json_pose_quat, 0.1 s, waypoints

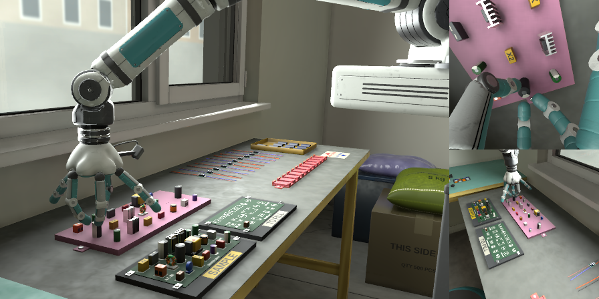R 493 522 44, 0 0 -100, -53 85 0, 24, tips 0 -20 146, 112 -36 129, 12 16 147, -11 16 147, -112 -36 129. Camera -272 999 348, 66 -73 -18, -74 -67 3
{"arm": {"position": [0.493, 0.522, 0.044], "rotation": [0.001, 0.275, -0.962, 0.002], "gripper": 0.024, "thumb": [0.000, -0.020, 0.146], "index": [0.112, -0.036, 0.129], "middle": [0.012, 0.016, 0.147], "ring": [-0.011, 0.016, 0.147], "little": [-0.112, -0.036, 0.129]}}

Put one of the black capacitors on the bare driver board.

{"arm": {"position": [0.493, 0.523, 0.034], "rotation": [-0.002, 0.270, -0.963, 0.000], "index": [0.113, -0.037, 0.130], "middle": [0.012, 0.017, 0.146], "ring": [-0.012, 0.016, 0.146], "little": [-0.113, -0.037, 0.130]}}
